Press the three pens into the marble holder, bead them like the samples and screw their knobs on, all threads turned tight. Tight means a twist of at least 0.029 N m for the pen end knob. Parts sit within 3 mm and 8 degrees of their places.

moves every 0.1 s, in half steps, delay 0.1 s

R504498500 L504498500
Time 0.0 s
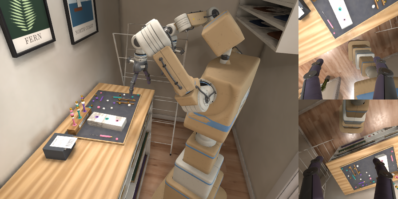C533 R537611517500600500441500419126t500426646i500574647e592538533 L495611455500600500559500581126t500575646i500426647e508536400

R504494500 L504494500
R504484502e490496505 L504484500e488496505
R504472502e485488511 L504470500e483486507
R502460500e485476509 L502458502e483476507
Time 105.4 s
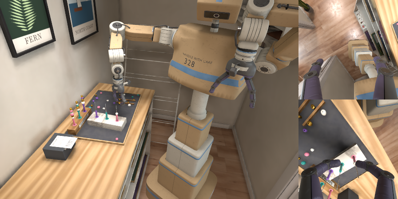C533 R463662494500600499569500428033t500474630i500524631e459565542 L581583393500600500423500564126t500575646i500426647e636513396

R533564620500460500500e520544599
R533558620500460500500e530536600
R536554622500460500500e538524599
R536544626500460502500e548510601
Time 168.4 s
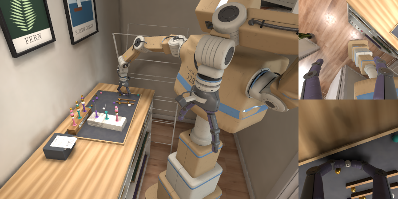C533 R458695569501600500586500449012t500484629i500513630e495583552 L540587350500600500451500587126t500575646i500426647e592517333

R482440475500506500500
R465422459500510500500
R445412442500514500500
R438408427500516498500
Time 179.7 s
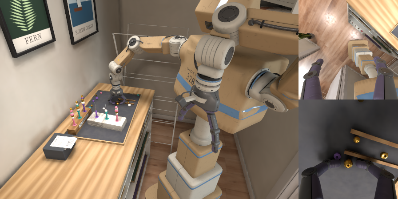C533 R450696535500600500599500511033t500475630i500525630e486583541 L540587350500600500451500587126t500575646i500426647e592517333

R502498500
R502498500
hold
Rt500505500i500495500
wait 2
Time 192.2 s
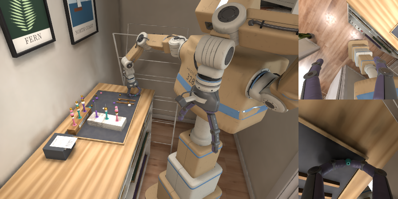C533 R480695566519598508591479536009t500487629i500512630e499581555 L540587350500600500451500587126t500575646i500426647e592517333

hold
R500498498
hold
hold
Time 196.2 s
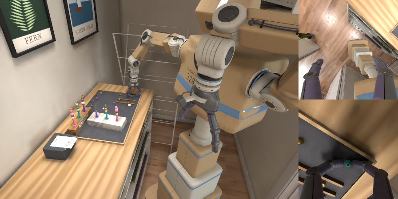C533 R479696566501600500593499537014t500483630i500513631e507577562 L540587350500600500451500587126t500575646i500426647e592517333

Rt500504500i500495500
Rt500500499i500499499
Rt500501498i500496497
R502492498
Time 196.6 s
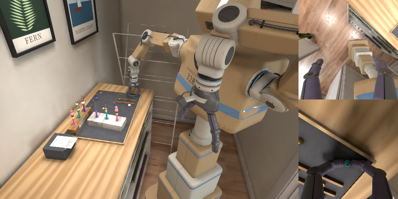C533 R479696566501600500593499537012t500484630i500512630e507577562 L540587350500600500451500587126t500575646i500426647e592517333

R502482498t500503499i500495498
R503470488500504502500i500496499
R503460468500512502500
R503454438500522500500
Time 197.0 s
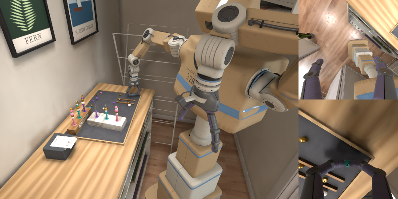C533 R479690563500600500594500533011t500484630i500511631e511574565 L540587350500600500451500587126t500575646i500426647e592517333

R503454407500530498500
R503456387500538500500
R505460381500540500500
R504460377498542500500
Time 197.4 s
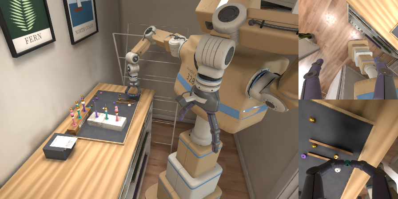C533 R479681540499600501600500507011t500484630i500511631e510573564 L540587349500600500451500587126t500575646i500426647e592517333

R504460377498542498500
R506458377500542498500
R507460379500542498500
R505460379500542500500
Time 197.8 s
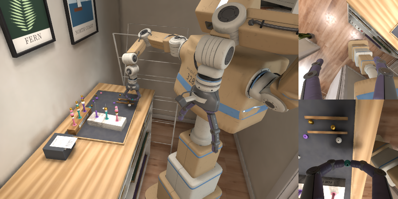C533 R480673513500600500597500476011t500484630i500511631e498576555 L540587350500600500451500587126t500575646i500426647e592517333

R501460382500542500500e421502416
R487458391500542498500e427486413
R463456413500542498500e441472418
R435456439500542498500e459456433
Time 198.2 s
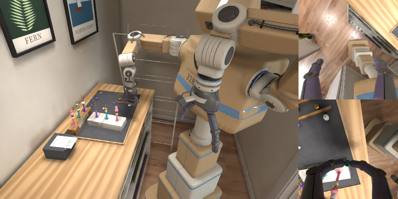C533 R477665492500600500587500451011t500484630i500511631e485576541 L540587349500600500451500587126t500575646i500426647e592517333

R409452461500542500500e471450442
R395452472500540500500e476454446
R390452475500540500500e477458436
R400460478500536502500e481464435
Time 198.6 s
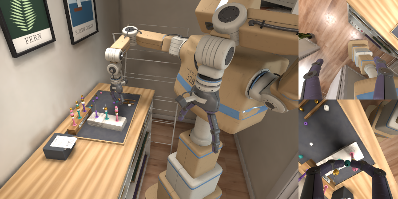C533 R453654482501600500565499424011t500484630i500511631e477563525 L540587350500600500451500587126t500575646i500426647e592517333

R425478484500528502500
R455492489500518502500
R482502495
R496506500500502502500
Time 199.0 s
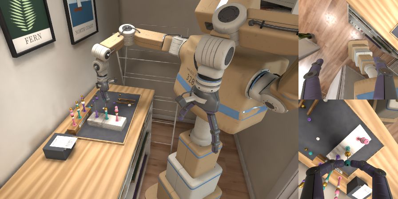C533 R441652480501600500553500415011t500484630i500511631e475562516 L540587349500600500451500587126t500575646i500426647e593517333

hold
R504498500500500502500
R504498500
hold
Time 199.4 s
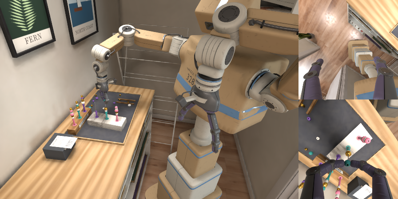C533 R441653480500600500552500415011t500484630i500511631e475562516 L540587349500600500451500587126t500575646i500426647e593517333

R504500500
R506506498
R506510498
R506510500
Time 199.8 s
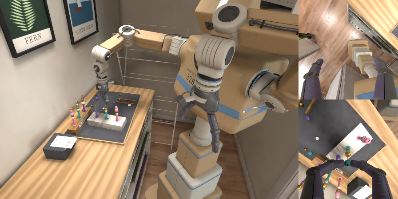C533 R441655479500600500552500415011t500484630i500511631e475563516 L540587349500600500451500587126t500575646i500426647e593517333

R504508500
R504508500
R504508500
R504506500
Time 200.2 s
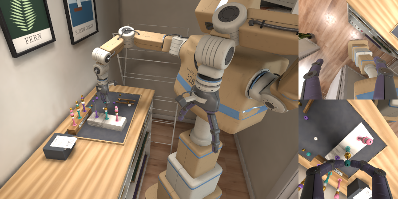C533 R441657479500600500552500415011t500484630i500511631e475565516 L540587349500600500451500587126t500575646i500426647e593517333

R502504500
hold
R504498502
hold
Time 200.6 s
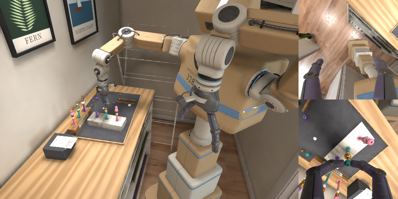C533 R441658480500600500553500415011t500484630i500511631e474565516 L540587349500600500451500587126t500575646i500426647e593517333

hold
Ri500495497
hold
R504496502
hold
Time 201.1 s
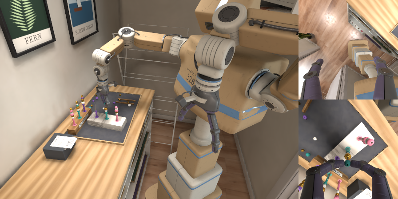C533 R441658480500600500553500415010t500484630i500511630e475565516 L540587349500600500451500587126t500575646i500426647e593517333

hold
Rt500501500i500497499
Ri500499500
Rt500499500i500501500
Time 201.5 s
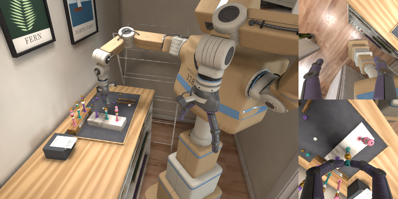C533 R441658480500600500552500415011t500484630i500511630e475565516 L540587349500600500451500587126t500575646i500426647e593517333

Rt500497500i500503500
Rt500495500i500505500
Rt500492500i500510500
Rt500496500i500508500
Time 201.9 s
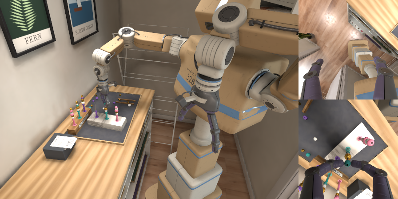C533 R441658480500600500552500415019t500480630i500515631e475565516 L540587349500600500451500587126t500575646i500426647e593517333

Rt500499500
hold
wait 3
R504494500
R502486504
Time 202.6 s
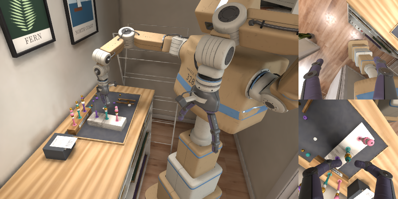C533 R441658480500600500552500415028t500477630i500522631e475565516 L540587349500600500451500587126t500575646i500426647e593517333

R499478510
R491474533500502500500
R482478558
R476500578500502500500
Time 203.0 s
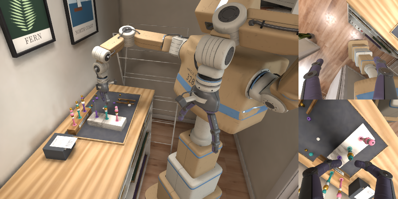C533 R440654485500600500552500414028t500477630i500522631e476563520 L540587349500600500451500587126t500575646i500426647e593517333

R471526589500502500500
R473556584500502500500
R476576576500502502500
R477586570500504502500
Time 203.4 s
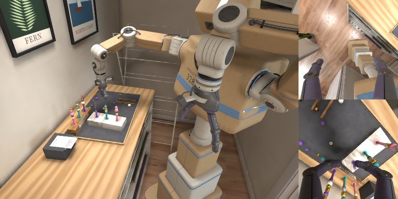C533 R433663503501600500551499414028t500477630i500522631e477570524 L540587350500600500451500587126t500575646i500426647e593517333

R479588568
R482582558502502502500
R488574547
R492554529
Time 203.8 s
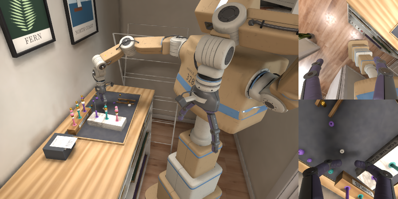C533 R428682517501600500549499413028t500477630i500522631e476585518 L540587350500600500451500587126t500575646i500426647e593517333

R499530512
R502512502
hold
hold
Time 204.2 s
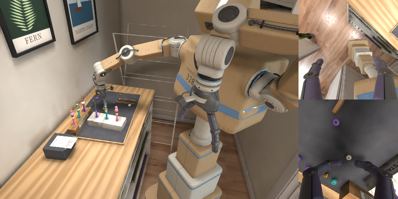C533 R427688520501600500549500413028t500477630i500522631e477590514 L540587350500600500451500587126t500575646i500426647e593517333

hold
hold
hold
R508494497
hold
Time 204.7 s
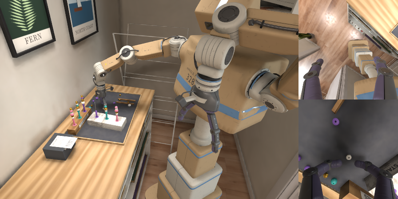C533 R427688520500600500549500413028t500477630i500522631e477590514 L540587350500600500451500587126t500575646i500426647e593517333

hold
hold
R504504500
R504516498
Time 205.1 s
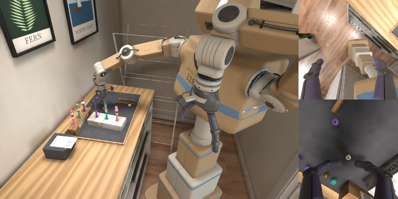C533 R427689520501600500549500413028t500477630i500522631e477591514 L540587350500600500451500587126t500575646i500426647e593517333

R506524498
R506526500
R506520500
R506512498
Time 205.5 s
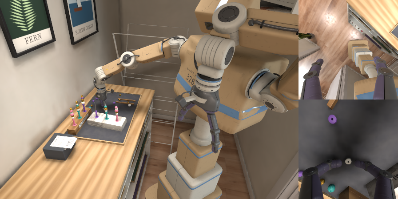C533 R427695520501600500549500413028t500477630i500522631e479598509 L540587350500600500451500587126t500575646i500426647e593517333

hold
hold
hold
Rt500507500i500495500
R506498500
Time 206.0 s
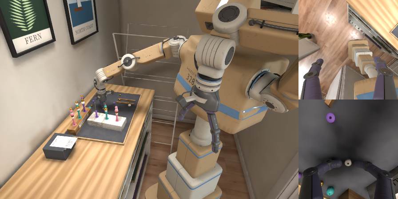C533 R427696520500600500549500413026t500479630i500521630e479600508 L540587349500600500451500587126t500575646i500426647e592517333

hold
R506498500i500496500
Ri500496500
Rt500502501i500496501
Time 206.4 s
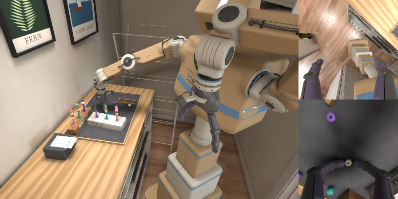C533 R427696520500600500549500413016t500484630i500516630e479600508 L540587349500600500451500587126t500575646i500426647e592517333

Rt500503501i500496501
Ri500495500
Rt500504500i500495500
Rt500500499i500498499
R506498500t500501498i500496498
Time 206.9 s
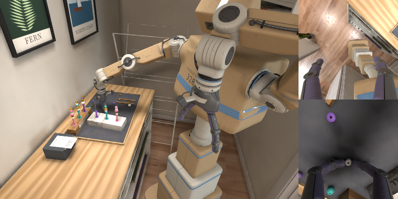C533 R427696520500600500549500413011t500486630i500514631e479600508 L540587349500600500451500587126t500575646i500426647e592517333

R506490500
R508476499500502502500t500503499
R517454493500502500500
R526428478
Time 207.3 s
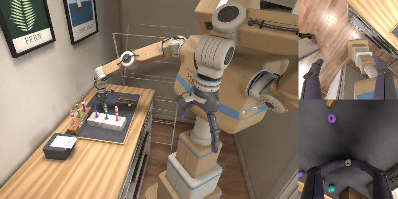C533 R427693520500600500548500412011t500486630i500513630e478597510 L540587349500600500451500587126t500575646i500426647e592517333

R537406461500496498500
R546394450
R552390446500498500500
R552392444500498498500
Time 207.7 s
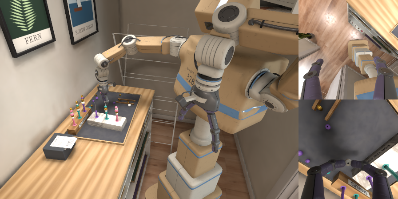C533 R436670510499600500550501413010t500486630i500513630e479576531 L540587350500600500451500587126t500575646i500426647e593517333

R549396438500498498500e505438510
R543408432500498498500e495430482
R526434420500498496500e482448451
R507460409500498496500e474464426
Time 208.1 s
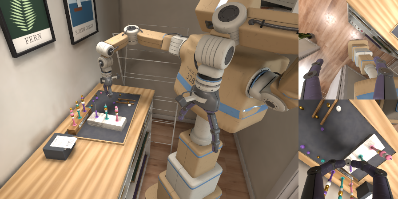C533 R443651494499600500551501414010t500486630i500513630e479563529 L540587350500600500451500587126t500575646i500426647e592517332

R495486416e476480424
R491504433e481492431
R495512462e486508453
R501510488e494508480
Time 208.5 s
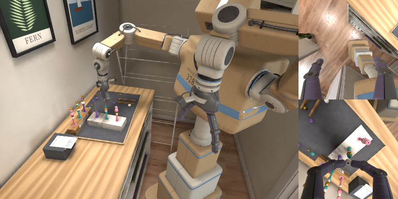C533 R441651481500600500552500414010t500486630i500513630e476560518 L540587349500600500451500587126t500575646i500426647e592517333

hold
hold
hold
hold
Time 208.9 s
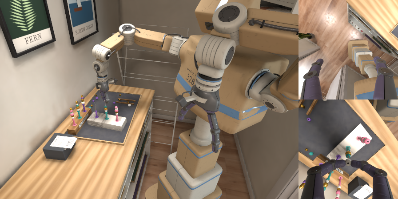C533 R441652480500600500552500414010t500486630i500513630e475561516 L540587350500600500451500587126t500575646i500426647e593517333

hold
hold
R502498500
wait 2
R504498502
hold
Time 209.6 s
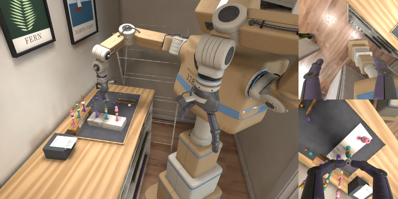C533 R441653480500600500552500414010t500486630i500513630e475561516 L540587349500600500451500587126t500575646i500426647e593517333

hold
R502502498
R502508498
R502510500
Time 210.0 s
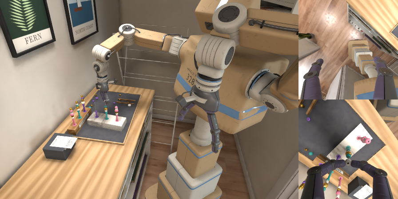C533 R441654480500600500552500414010t500486630i500513630e475562516 L540587349500600500451500587126t500575646i500426647e593517333

R504510500
R504510500
R504508500
R504506500
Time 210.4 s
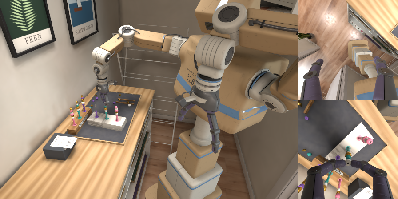C533 R441657480500600500552500414010t500486630i500513630e475563515 L540587349500600500451500587126t500575646i500426647e593517333

R504506500
hold
hold
hold
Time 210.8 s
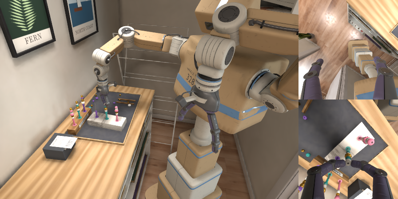C533 R441658480500600500552500414010t500486630i500513630e475564515 L540587349500600500451500587126t500575646i500426647e593517333

Rt500501499i500498499
Rt500500499i500499500
Rt500498500i500502500
Rt500496500i500504500
Rt500494501i500507500
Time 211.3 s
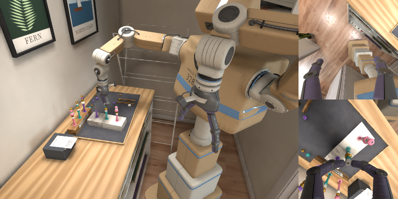C533 R441658480500600500552500414015t500483630i500515631e475564515 L540587349500600500451500587126t500575646i500426647e593517333

Rt500496500
Ri500503500
hold
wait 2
R502490500
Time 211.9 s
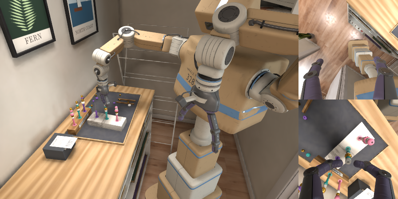C533 R441658480500600500552500414024t500479630i500520631e475564515 L540587349500600500451500587126t500575646i500426647e593517333

R502478500
R509466493
R519456480
R533456459
